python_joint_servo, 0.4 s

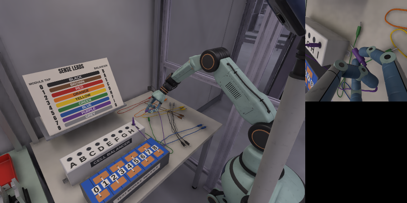R joints 9 45 82 58 57 56, 605 74 110, 18 67 -72, -16 -70 -70, 22, tips 0 28 100, 14 6 146, -11 7 143. Torso joints 279. Base. Camera -48 664 742, 60 -59 -54, -68 -73 3
arm.servo_j([0.162, 0.777, 1.439, 1.006, 0.997, 0.979])
arm.gripper.move(0.022)
arm.move_thumb(0.000, 0.028, 0.100)
arm.move_index(0.014, 0.006, 0.146)
arm.move_middle(-0.011, 0.007, 0.143)
torso.move(0.279)
base.move(0.000, 0.000, 0.000)

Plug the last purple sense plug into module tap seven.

arm.servo_j([0.086, 0.534, 1.470, 0.693, 1.131, 1.358])
arm.gripper.move(0.006)
arm.move_index(0.009, 0.006, 0.144)
arm.move_middle(-0.007, 0.007, 0.142)
